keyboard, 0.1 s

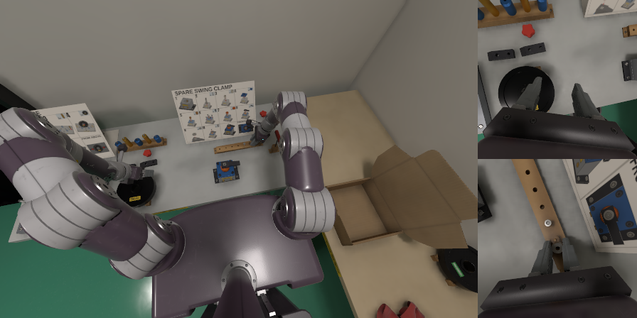R 81 867 557, -37 93 1, 2 -1 100, 23. L -419 728 310, 6 92 38, 99 -1 -15, 60. Base. Camera 900, 0 89 46, 100 0 0

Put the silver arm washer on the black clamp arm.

R> d1 r1 x23
